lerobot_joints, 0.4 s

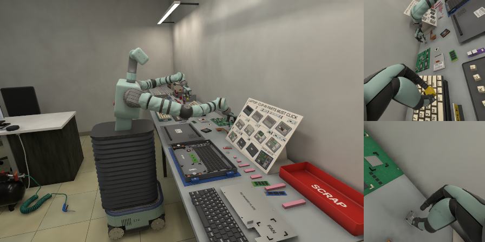R joints 75 33 -40 49 64 -70 43, 746 -208 35, 0 0 -100, 100 4 0, 10, tips 13 23 104, 13 56 105, 6 36 62. L joints 65 75 -37 99 122 -79 3, 553 256 163, 1 0 -100, -57 82 0, 5, tips 12 -28 104, 13 -53 105, 5 -38 53. Torso joints 179. Base. Camera 84 -1428 534, 22 92 -32, 97 -24 -3
{"right_j1.pos": 75.4, "right_j2.pos": 33.2, "right_j3.pos": -40.0, "right_j4.pos": 49.4, "right_j5.pos": 64.1, "right_j6.pos": -70.3, "right_j7.pos": 42.9, "right_grip.pos": 13, "right_thumb_x.pos": 12.9, "right_thumb_y.pos": 23.0, "right_thumb_z.pos": 104.3, "right_index_x.pos": 12.8, "right_index_y.pos": 55.8, "right_index_z.pos": 104.9, "right_middle_x.pos": 5.7, "right_middle_y.pos": 36.5, "right_middle_z.pos": 61.8, "left_j1.pos": 65.1, "left_j2.pos": 74.9, "left_j3.pos": -37.4, "left_j4.pos": 98.8, "left_j5.pos": 121.9, "left_j6.pos": -79.3, "left_j7.pos": 3.2, "left_grip.pos": 6, "left_thumb_x.pos": 11.9, "left_thumb_y.pos": -27.8, "left_thumb_z.pos": 104.0, "left_index_x.pos": 13.1, "left_index_y.pos": -53.2, "left_index_z.pos": 104.6, "left_middle_x.pos": 5.1, "left_middle_y.pos": -37.7, "left_middle_z.pos": 52.8, "t1.pos": 179.1, "forward.pos": 0.0, "left.pos": 0.0, "turn_left.pos": 0.0}

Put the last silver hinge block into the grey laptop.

{"right_j1.pos": 74.5, "right_j2.pos": 32.0, "right_j3.pos": -40.2, "right_j4.pos": 46.9, "right_j5.pos": 63.1, "right_j6.pos": -66.9, "right_j7.pos": 40.6, "right_grip.pos": 17, "right_thumb_x.pos": 13.0, "right_thumb_y.pos": 21.4, "right_thumb_z.pos": 104.2, "right_index_x.pos": 12.8, "right_index_y.pos": 57.4, "right_index_z.pos": 104.9, "right_middle_x.pos": 5.6, "right_middle_y.pos": 36.5, "right_middle_z.pos": 61.4, "left_j1.pos": 65.1, "left_j2.pos": 74.9, "left_j3.pos": -37.4, "left_j4.pos": 98.9, "left_j5.pos": 121.9, "left_j6.pos": -79.3, "left_j7.pos": 3.2, "left_grip.pos": 0, "left_thumb_x.pos": 13.5, "left_thumb_y.pos": -39.5, "left_thumb_z.pos": 100.1, "left_index_x.pos": 14.8, "left_index_y.pos": -41.9, "left_index_z.pos": 100.8, "left_middle_x.pos": 5.1, "left_middle_y.pos": -37.8, "left_middle_z.pos": 52.9, "t1.pos": 179.1, "forward.pos": 0.0, "left.pos": 0.0, "turn_left.pos": 0.0}
